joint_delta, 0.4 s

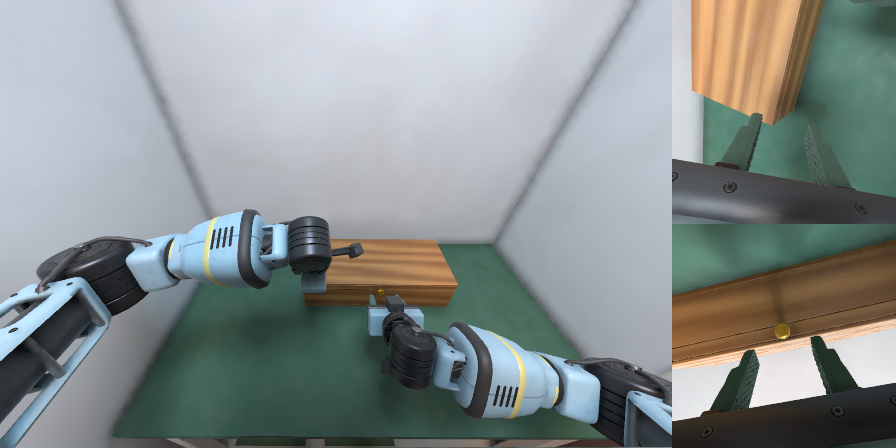R joints 50 37 -79 125 -10 -86 -98, 443 -126 137, 84 0 -54, 0 100 0, 55. L joints 86 21 -85 108 54 -92 -6, 461 43 208, 41 0 -91, -91 1 -41, 45. Torso joints 510. Base. Head 0 38. Camera 109 0 648, 79 0 -62, 0 -100 0

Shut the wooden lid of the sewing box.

R512524519603528419478500 E499500
